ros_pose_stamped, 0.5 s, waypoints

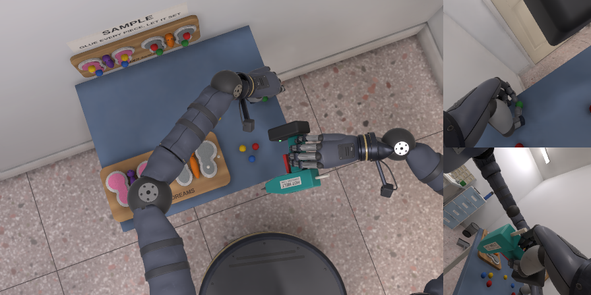R 444 -57 944, 16 70 -69, -14 71 69, 22, tips 16 27 125, 20 64 125, 4 63 125, -12 61 122, -28 60 108. L 636 -16 788, 0 0 -100, -22 97 0, 4, tips 18 -33 106, 19 -58 107, 7 -44 72, -10 -40 64, -21 -39 58. Base. Camera 318 136 2164, 14 -2 -99, -13 -99 0
right_pose: {position: {x: 0.4436, y: -0.0570, z: 0.9437}, orientation: {x: -0.032, y: 0.919, z: 0.380, w: 0.100}}
right_gripper: {position: 0.0220}
right_thumb: {thumb_x: 0.0160, thumb_y: 0.0268, thumb_z: 0.1246}
right_index: {index_x: 0.0202, index_y: 0.0644, index_z: 0.1255}
right_middle: {middle_x: 0.0042, middle_y: 0.0632, middle_z: 0.1252}
right_ring: {ring_x: -0.0120, ring_y: 0.0614, ring_z: 0.1219}
right_little: {little_x: -0.0281, little_y: 0.0595, little_z: 0.1085}
left_pose: {position: {x: 0.6363, y: -0.0162, z: 0.7883}, orientation: {x: -0.112, y: 0.994, z: 0.000, w: 0.000}}
left_gripper: {position: 0.0036}
left_thumb: {thumb_x: 0.0178, thumb_y: -0.0325, thumb_z: 0.1056}
left_index: {index_x: 0.0185, index_y: -0.0583, index_z: 0.1067}
left_middle: {middle_x: 0.0066, middle_y: -0.0439, middle_z: 0.0719}
left_ring: {ring_x: -0.0100, ring_y: -0.0400, ring_z: 0.0643}
left_little: {little_x: -0.0213, little_y: -0.0390, little_z: 0.0580}
base: {forward: 0.0000, left: 0.0000, turn_left: 0.000}

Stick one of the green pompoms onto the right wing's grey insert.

right_pose: {position: {x: 0.4512, y: -0.0484, z: 0.9447}, orientation: {x: -0.033, y: 0.919, z: 0.380, w: 0.101}}
right_gripper: {position: 0.0069}
right_thumb: {thumb_x: 0.0157, thumb_y: 0.0605, thumb_z: 0.1116}
right_index: {index_x: 0.0200, index_y: 0.0490, index_z: 0.1204}
right_middle: {middle_x: 0.0044, middle_y: 0.0550, middle_z: 0.1214}
right_ring: {ring_x: -0.0123, ring_y: 0.0573, ring_z: 0.1203}
right_little: {little_x: -0.0281, little_y: 0.0583, little_z: 0.1084}
left_pose: {position: {x: 0.5932, y: 0.0287, z: 0.8343}, orientation: {x: -0.112, y: 0.994, z: -0.001, w: 0.001}}
left_gripper: {position: 0.0000}
left_thumb: {thumb_x: 0.0176, thumb_y: -0.0364, thumb_z: 0.1042}
left_index: {index_x: 0.0191, index_y: -0.0543, index_z: 0.1062}
left_middle: {middle_x: 0.0067, middle_y: -0.0440, middle_z: 0.0663}
left_ring: {ring_x: -0.0099, ring_y: -0.0399, ring_z: 0.0590}
left_little: {little_x: -0.0201, little_y: -0.0400, little_z: 0.0545}
